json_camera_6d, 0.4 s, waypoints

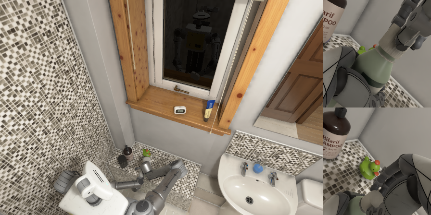R -144 537 1655, 0 68 74, -3 -74 68, 26, tips 15 30 134, 25 72 135, 6 72 135, -12 68 131. L -109 596 1749, 81 -11 58, 50 64 -58, 0, tips 18 -42 129, 24 -58 131, 6 -49 130, -11 -55 127. Camera 2241, 1 -68 -74
{"right": {"position": [-0.144, 0.537, 1.655], "rotation": [-1.000, 0.023, -0.017, -0.028, -0.735, 0.677], "gripper": 0.026, "thumb": [0.015, 0.030, 0.134], "index": [0.025, 0.072, 0.135], "middle": [0.006, 0.072, 0.135], "ring": [-0.012, 0.068, 0.131]}, "left": {"position": [-0.109, 0.596, 1.749], "rotation": [0.303, -0.762, -0.572, 0.503, 0.638, -0.583], "gripper": 0.000, "thumb": [0.018, -0.042, 0.129], "index": [0.024, -0.058, 0.131], "middle": [0.006, -0.049, 0.130], "ring": [-0.011, -0.055, 0.127]}}

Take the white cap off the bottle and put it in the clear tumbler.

{"right": {"position": [-0.144, 0.536, 1.652], "rotation": [-0.634, 0.566, -0.527, -0.773, -0.468, 0.428], "gripper": 0.011, "thumb": [0.016, 0.046, 0.129], "index": [0.024, 0.061, 0.132], "middle": [0.006, 0.067, 0.134], "ring": [-0.012, 0.068, 0.131]}, "left": {"position": [-0.109, 0.596, 1.749], "rotation": [0.306, -0.760, -0.573, 0.504, 0.640, -0.580], "gripper": 0.000, "thumb": [0.008, -0.063, 0.121], "index": [0.023, -0.049, 0.128], "middle": [0.005, -0.048, 0.129], "ring": [-0.011, -0.051, 0.126]}}
